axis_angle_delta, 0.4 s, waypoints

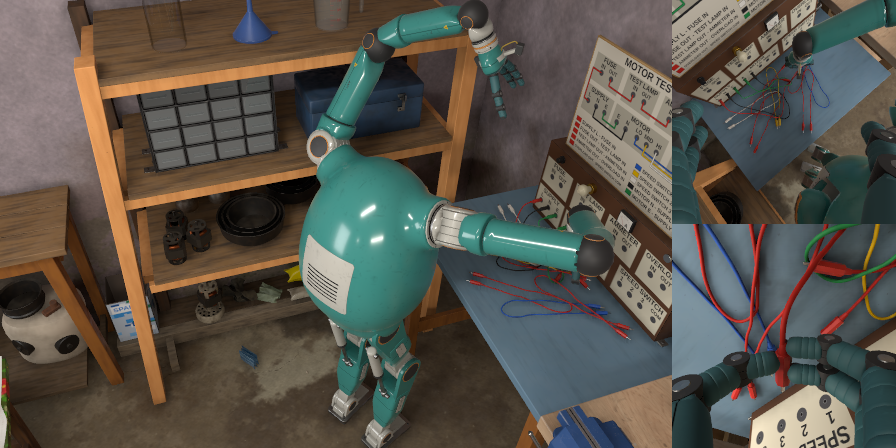R 380 -465 88, 13 -17 -98, 93 36 6, 4, tips 0 -12 129, 12 10 131, -12 10 131. L 283 -174 612, 26 -46 -85, -93 -34 -11, 126, tips 0 75 145, 12 -74 147, -12 -74 147. Base. Camera -974 -814 1350, 53 54 -66, 71 -70 0

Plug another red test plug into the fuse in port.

right position: -1.3 0.6 1.4; rotation: 0.52 0.85 -0.07 0.3; gripper: 0.0; thumb: 0.0 1.6 -1.1; index: 0.0 -1.3 -0.8; middle: 0.0 -1.4 -0.8
left position: 0.0 0.0 0.0
base: 0.0 0.0 0.0
